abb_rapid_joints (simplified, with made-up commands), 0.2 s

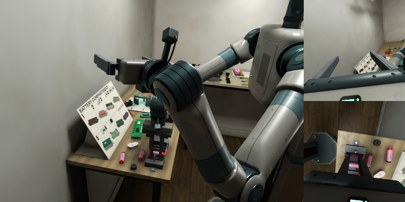R joints 54 1 -75 83 -128 96 -8, 540 108 895, 0 2 -100, 99 -13 0, 30. L joints 40 36 19 103 -83 84 -35, 641 349 1398, 56 -83 -7, -83 -55 -13, 128. Torso joints 864. Camera 519 934 1556, 6 -90 -42, -100 -8 4
T_ROB_R: MoveAbsJ [53.6,1.2,-74.6,83.4,-128.2,96.3,-7.9], v10, fine, tool0;
T_ROB_R: g_MoveTo 30.1;
T_ROB_L: MoveAbsJ [40.2,35.7,18.9,103.4,-82.7,84.4,-34.7], v10, fine, tool0;
T_ROB_L: g_MoveTo 128.0;
Set_torso [864.3];

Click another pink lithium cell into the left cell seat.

T_ROB_R: MoveAbsJ [53.3,0.7,-75.5,81.6,-128.8,95.6,-8.3], v40, fine, tool0;
T_ROB_R: g_MoveTo 29.6;
T_ROB_L: MoveAbsJ [40.2,35.6,18.8,103.4,-82.7,84.4,-34.7], v10, fine, tool0;
